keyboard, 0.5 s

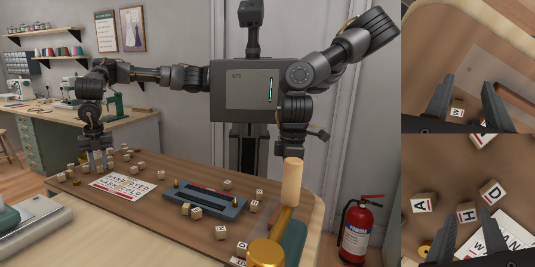R -386 388 843, 0 100 1, 93 0 37, 31. L 245 347 633, 0 100 0, -22 0 -98, 36. Base. Camera 433, -1 30 95, 100 2 0

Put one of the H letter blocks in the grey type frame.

R> f2 x10
